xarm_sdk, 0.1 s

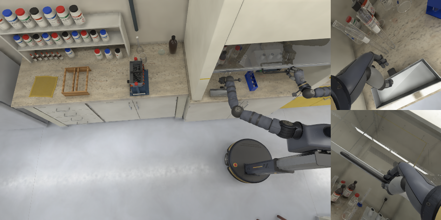R 528 174 473, 74 42 -53, 47 25 85, 0, tips 14 39 123, 21 52 126, 4 47 121, -12 47 122, -28 49 109. L 579 542 82, -21 -3 -98, -97 -12 21, 46, tips 15 -16 124, 24 -77 126, 7 -77 125, -10 -40 66, -22 -39 60. Base. Camera -343 1001 1690, 35 4 -93, 11 -99 -1
right.set_servo_cartesian([528.2, 174.2, 472.5, 122.1, -0.6, 119.0])
right.set_gripper_position(0)
right.move_thumb(14.5, 39.5, 123.0)
right.move_index(20.8, 52.4, 125.9)
right.move_middle(4.4, 47.3, 121.4)
right.move_ring(-12.2, 47.4, 122.0)
right.move_little(-27.6, 49.0, 109.1)
left.set_servo_cartesian([578.9, 542.4, 81.7, 167.7, -0.3, -82.7])
left.set_gripper_position(405)
left.move_thumb(14.7, -16.4, 124.3)
left.move_index(23.7, -77.1, 125.6)
left.move_middle(6.6, -77.2, 125.1)
left.move_ring(-9.9, -40.2, 66.0)
left.move_little(-21.5, -39.2, 59.7)
base.move(0.0, 0.0, 0.0)

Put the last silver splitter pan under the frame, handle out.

right.set_servo_cartesian([525.7, 176.4, 473.3, 122.2, -0.3, 119.3])
right.move_thumb(17.3, 66.6, 109.9)
right.move_index(18.9, 29.2, 114.7)
right.move_middle(4.5, 46.1, 120.8)
right.move_ring(-12.2, 47.3, 122.0)
right.move_little(-27.5, 48.9, 109.1)
left.set_servo_cartesian([578.0, 543.0, 80.3, 167.8, -0.3, -82.6])
left.set_gripper_position(383)
left.move_thumb(14.8, -19.3, 124.3)
left.move_index(23.7, -74.6, 125.6)
left.move_middle(6.6, -74.7, 125.1)
left.move_ring(-9.7, -40.3, 66.5)
left.move_little(-21.3, -39.3, 59.7)
base.move(0.1, 0.0, 0.0)
